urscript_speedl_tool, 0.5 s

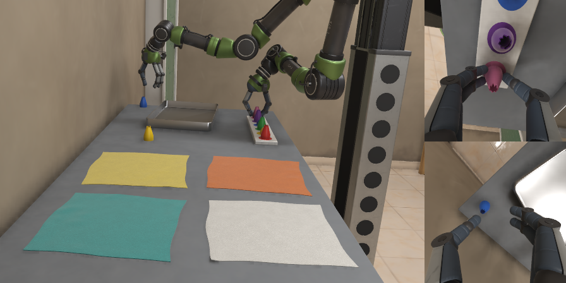R -252 289 1843, 0 100 -1, 82 -1 -57, 50, tips 0 -34 145, 12 33 146, -12 33 146. L 195 360 1680, 0 100 0, -99 0 -11, 25, tips 0 21 146, 12 -21 147, -12 -23 147. Base. Camera 397, 1 28 96, 100 -5 0

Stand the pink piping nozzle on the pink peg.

speedl(in_tool([0.000, 0.000, 0.000, 0.00, 0.00, 0.00]), a=5) # right
rq_move(153) # right
set_thumb([0.000, 0.000, 0.000]) # right
set_index([0.000, 0.000, 0.000]) # right
set_middle([0.000, 0.000, 0.000]) # right
speedl(in_tool([0.000, 0.000, 0.000, 0.00, 0.00, 0.00]), a=5) # left
rq_move(179) # left
set_thumb([0.000, 0.020, 0.001]) # left
set_index([0.000, -0.019, 0.001]) # left
set_middle([0.000, -0.018, 0.000]) # left
set_base([0.000, 0.000, 0.000])
